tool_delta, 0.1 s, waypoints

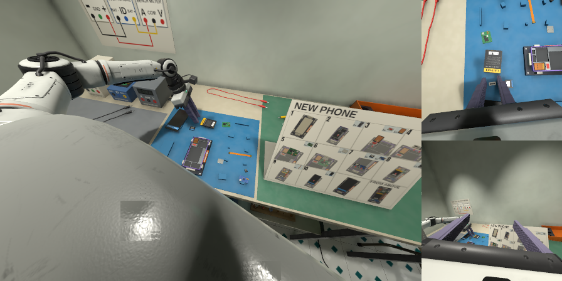R 369 54 -34, -20 7 98, 94 31 16, 128. L -71 498 509, 35 93 -5, -14 0 -99, 31. Base. Head 35 53. Camera 524, 0 80 60, 100 0 0

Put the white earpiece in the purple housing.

R500500499 L497500508500500500500 B500500500 E499500
